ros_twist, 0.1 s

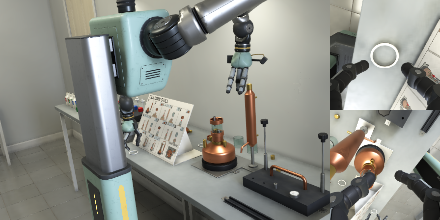R 429 -148 373, -7 4 -100, -86 -52 4, 27, tips 0 -23 145, 23 102 130, 0 22 147, -23 102 130. L 212 452 43, 1 -1 -100, 98 22 1, 46, tips 0 33 145, 23 -102 129, 0 -31 147, -23 -103 129. Base. Camera -519 -1119 674, 50 83 -26, 83 -54 -11

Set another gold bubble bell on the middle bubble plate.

right_twist: {linear: {x: 0.120, y: -0.204, z: -0.107}, angular: {x: 0.12, y: 0.17, z: 1.29}}
right_gripper: {position: 0.027}
right_thumb: {thumb_x: 0.000, thumb_y: 0.000, thumb_z: 0.000}
right_index: {index_x: 0.000, index_y: 0.000, index_z: 0.000}
right_middle: {middle_x: 0.000, middle_y: 0.000, middle_z: 0.000}
right_ring: {ring_x: 0.000, ring_y: 0.000, ring_z: 0.000}
left_twist: {linear: {x: 0.000, y: 0.000, z: 0.000}, angular: {x: 0.00, y: 0.00, z: 0.00}}
left_gripper: {position: 0.047}
left_thumb: {thumb_x: 0.000, thumb_y: 0.000, thumb_z: 0.000}
left_index: {index_x: 0.000, index_y: 0.000, index_z: 0.000}
left_middle: {middle_x: 0.000, middle_y: 0.000, middle_z: 0.000}
left_ring: {ring_x: 0.000, ring_y: 0.000, ring_z: 0.000}
cmd_vel: {linear: {x: 0.000, y: 0.000}, angular: {z: 0.00}}
